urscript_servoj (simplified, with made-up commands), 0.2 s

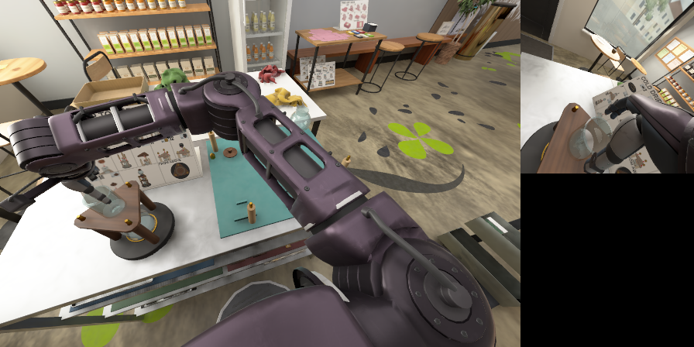R joints 99 -3 -93 86 67 -66 61, 488 207 1054, 1 1 -100, 82 57 1, 73, tips 13 -3 105, 20 82 105, 5 82 106, -9 34 52, -18 33 47. Torso joints 682. Base. Head -28 52. Camera 119 -35 1396, 55 -29 -78, -46 -89 0
servoj([1.7312, -0.0453, -1.6280, 1.4935, 1.1724, -1.1488, 1.0600])
rq_move(24)
set_thumb([0.013, -0.003, 0.105])
set_index([0.020, 0.082, 0.105])
set_middle([0.005, 0.082, 0.106])
set_ring([-0.009, 0.034, 0.052])
set_little([-0.018, 0.033, 0.047])
set_torso([0.682])
set_base([0.000, 0.000, 0.0000])
set_head([-0.4811, 0.9003])

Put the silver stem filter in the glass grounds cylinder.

servoj([1.7575, 0.0070, -1.6088, 1.5082, 1.2095, -1.1621, 1.0288])
rq_move(76)
set_thumb([0.013, 0.008, 0.105])
set_index([0.020, 0.070, 0.105])
set_middle([0.005, 0.071, 0.106])
set_ring([-0.009, 0.034, 0.056])
set_little([-0.018, 0.032, 0.050])
set_base([0.000, 0.000, -0.0003])
